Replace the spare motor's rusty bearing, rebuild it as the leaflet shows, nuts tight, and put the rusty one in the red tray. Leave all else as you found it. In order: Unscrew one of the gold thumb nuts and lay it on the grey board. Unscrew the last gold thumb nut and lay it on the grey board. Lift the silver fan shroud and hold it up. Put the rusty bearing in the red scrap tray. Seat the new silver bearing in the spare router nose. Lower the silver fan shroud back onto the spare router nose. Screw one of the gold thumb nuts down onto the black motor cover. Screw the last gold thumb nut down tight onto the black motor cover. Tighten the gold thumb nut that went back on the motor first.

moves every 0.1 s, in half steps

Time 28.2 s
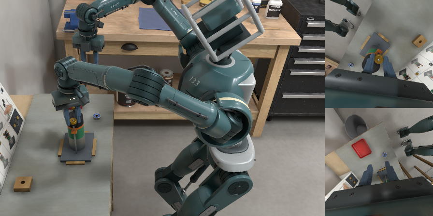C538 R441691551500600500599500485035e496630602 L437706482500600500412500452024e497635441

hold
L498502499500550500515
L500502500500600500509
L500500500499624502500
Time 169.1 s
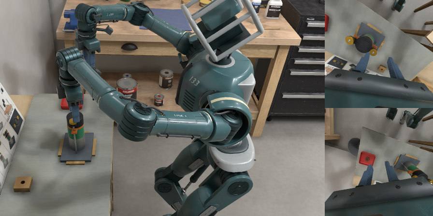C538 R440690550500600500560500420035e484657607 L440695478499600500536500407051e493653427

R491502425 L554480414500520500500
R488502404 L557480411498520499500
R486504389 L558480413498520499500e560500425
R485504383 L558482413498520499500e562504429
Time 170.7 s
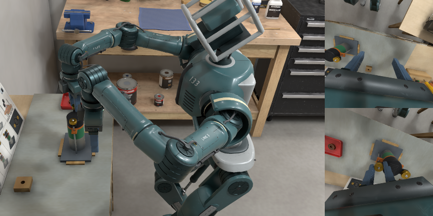C538 R435706503500600500560500420025e474662566 L463687442500600500509500400080e518656397

R499502502
R499502502500508500500
R499502502500548500500
R499502502500594500500
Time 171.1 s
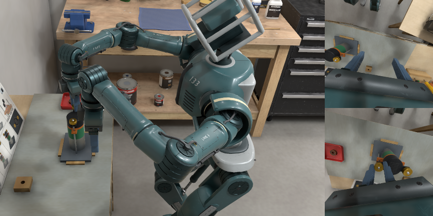C538 R435706503500600500541500409025e475662566 L463687442500600500509500400080e518656397

R499502502502618501500
R499502502502622501500
R499502502502622501500
R499502502502622501500e503486500
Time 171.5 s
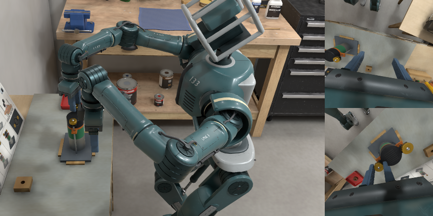C538 R435706503500600500457500410025e475661566 L463687442500600500509500400080e518656397

R499502502502624501500
R499502502502624501500
R499502502502622501500
R499502502502622501500
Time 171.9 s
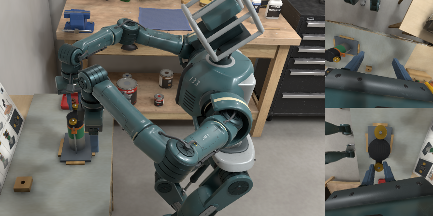C538 R435706503500600500406500465025e475658566 L463687442500600500509500400080e518655397

R499502502502622501500
R499502502502622501500
R499502502502622501500
R499502502502624501500
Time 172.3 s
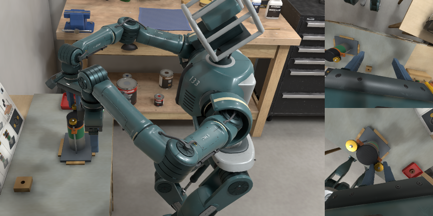C538 R435706503500600500418500558025e476657566 L463687442500600500509500400080e518655397

R499502502502624501500
R499502502502624501500e505484497
R500502503502624501500
R500502503502624501500
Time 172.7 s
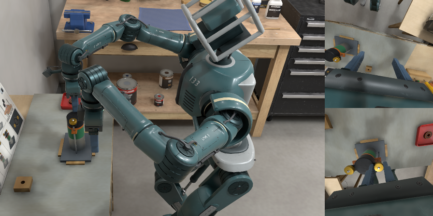C538 R435706503500600500492500600025e477654566 L463687442500600500509500400080e518656397

R499502502500624500500
R497502503500624500500
R497502503501624498500
R499502502503618500500
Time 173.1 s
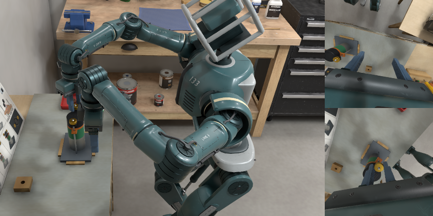C538 R435706503500600500570500571025e477652566 L463687442500600500509500400080e518655397

R500502503502576501500
R500502500500532500500
R500500500
hold
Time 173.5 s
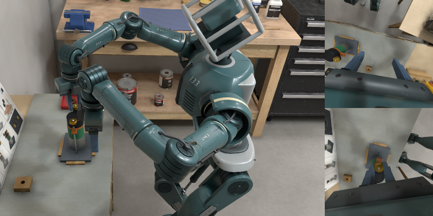C538 R435706503500600500585500553024e478651565 L463687442500600500509500400080e518655397

R500500500500502500514
hold
hold
hold
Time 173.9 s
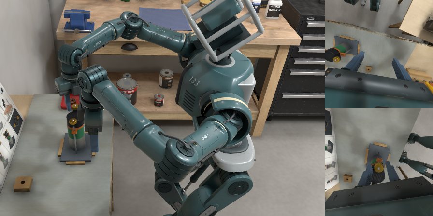C538 R435706503500600500585500552038e478651565 L463687442500600500509500400080e518655397

R500498500
R500482500
R502464501500498500500
R506446508500488500500
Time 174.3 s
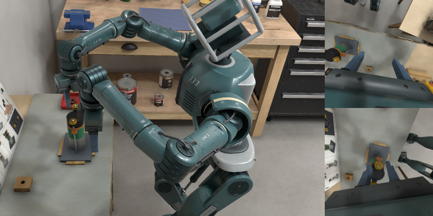C538 R435701503500600500584500554038e478650565 L463687442500600500509500400080e518655397

R510442522500470500540
R522452551500436500540
R532470576500406500536
R539480592501388498500e511490606
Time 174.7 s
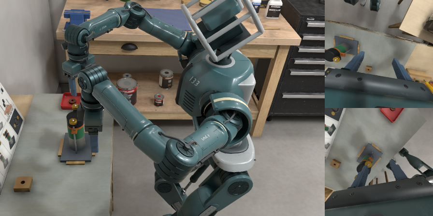C538 R440693515499600500548500588066e480645576 L463687442500600500509500400080e518656397

R540482594500384497500e517498605
R540482591500382497500e519506599 L500500500
R539484592501384498500e523512595
R538484590500386500500
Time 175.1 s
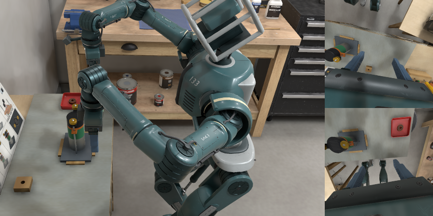C538 R448689534499600500467500594080e484646597 L463687442500600500509500400080e518656397

R535484584501394498500
R529488568501416498500
R519494546500442497500
R510498522500468497500
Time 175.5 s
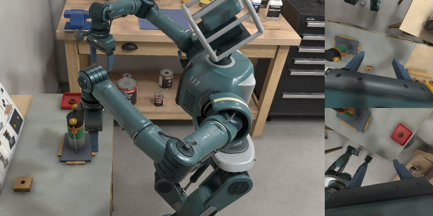C538 R453687547500600500423500563080e489649610 L463687442500600500509500400080e518656397

hold
hold
hold
R500500500
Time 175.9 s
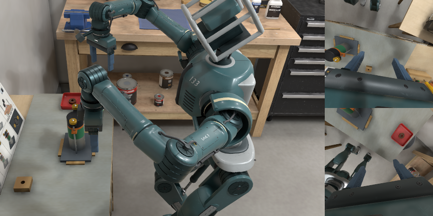C538 R453687547500600500421500562080e489650611 L463687442500600500509500400080e518656397

hold
hold
hold
hold
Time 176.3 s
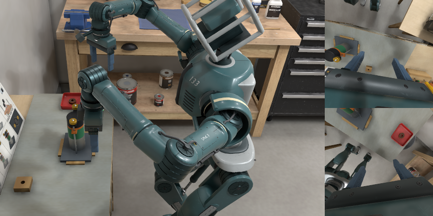C538 R453687547500600500421500562080e489650611 L463687442500600500509500400080e518656397

hold
hold
hold
hold
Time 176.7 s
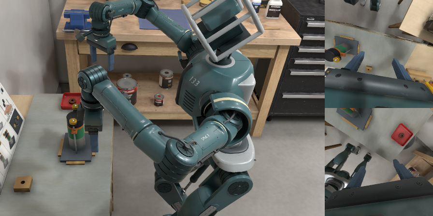C538 R453687547500600500421500562080e489650611 L463687442500600500509500400080e518656397

done
